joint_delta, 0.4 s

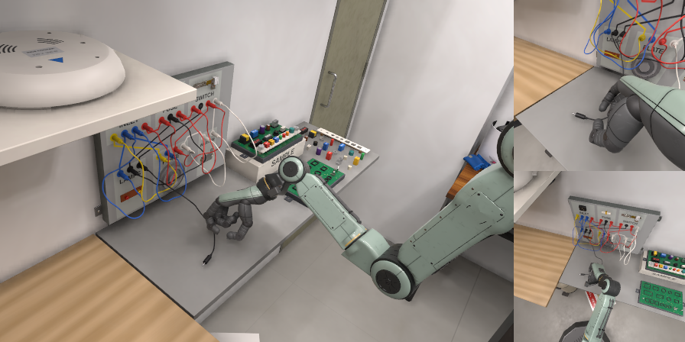R joints -30 11 100 36 -82 -7, 442 399 49, -38 31 -87, 63 78 0, 9, tips 22 37 129, 23 77 130, 8 52 90, -14 48 79. Torso joints 732. Base. Camera -302 610 790, 78 -29 -55, -26 -96 13

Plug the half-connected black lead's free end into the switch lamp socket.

R448485465477574513501t500500500i500500500m500500500r500500500 B500500500
